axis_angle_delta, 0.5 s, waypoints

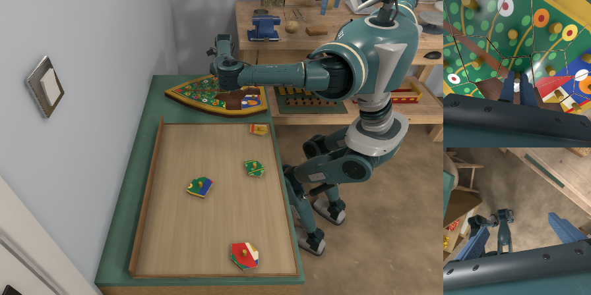R 356 -323 290, 0 0 -100, 0 -100 0, 110. L 524 205 49, 1 -1 -100, -27 -96 0, 11. Base. Camera -256 1040 801, 49 -51 -71, -73 -69 0

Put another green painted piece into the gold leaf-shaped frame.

left position: 0.2 0.0 -0.1; rotation: -0.53 -0.82 0.20 0.1; gripper: 2.8
base: 0.0 0.0 0.0
